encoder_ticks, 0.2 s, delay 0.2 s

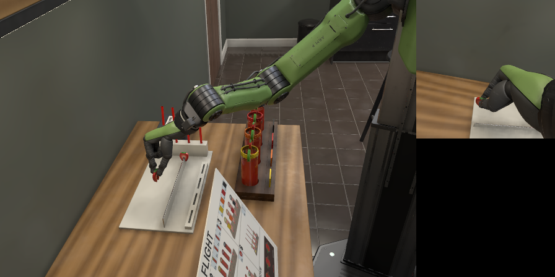R joints 26 39 80 -81 80, 574 -543 1065, 33 -4 -94, 11 -99 8, 0, tips 15 35 125, 17 51 125, 7 44 66, -10 42 58. Torso joints 851. Base. Camera 1139 -11 1644, -70 -46 -55, -51 86 -6
2344,2492,2959,1126,2957,0,15,35,125,17,51,125,7,44,66,-10,42,58,851,0,0,2048

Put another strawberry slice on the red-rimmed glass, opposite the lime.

2339,2495,2967,1122,2961,0,17,45,123,17,48,124,7,44,66,-10,42,58,851,-21,0,2050
